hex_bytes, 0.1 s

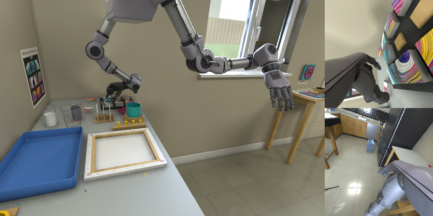R 525 222 705, 30 95 2, -9 5 -100, 96, tips 15 -12 123, 26 105 124, 5 106 125, -16 106 122, -40 102 103. L -344 400 1138, -54 65 -54, 74 6 -67, 44, tips 15 -6 124, 24 -87 126, 5 -43 74, -11 -40 66, -27 -38 59. Base. Camera 474, 2 37 93, 100 -6 0

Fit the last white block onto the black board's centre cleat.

8008008008008008000008008008008008008008008008008008008008008008007BC7CC85673281E76489D800800800800800800800800800800800800800800800800800800
